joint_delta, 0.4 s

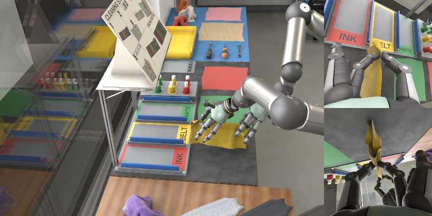R joints 122 9 -114 119 -58 -23 102, 537 59 112, 62 22 -75, -17 97 15, 0, tips 0 -13 145, 23 89 139, 0 4 147, -23 90 139. L joints 116 27 -116 104 -53 -23 -88, 691 98 138, 71 -10 -70, 18 -93 32, 0, tips 0 16 146, 23 -87 141, 0 -2 147, -23 -78 145. Torso joints 604. Base. Camera 387 1292 1097, 30 -76 -58, -94 -33 -7

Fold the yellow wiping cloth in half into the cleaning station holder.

R501491502495496503505499t500504499i500499500m500494497r500504497 L501509499507504498497501t500489496i500499499m500514493r500501501 B516466499
